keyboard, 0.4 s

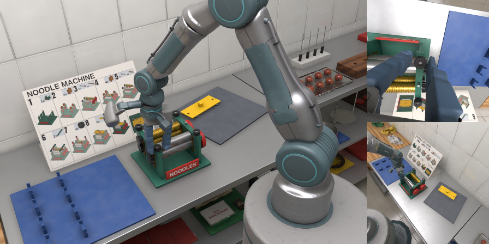R -142 784 981, -8 100 -3, -94 -9 -34, 34. Base. Camera 928, -3 57 82, 100 5 0

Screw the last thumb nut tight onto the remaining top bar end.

> d9 s8 q48
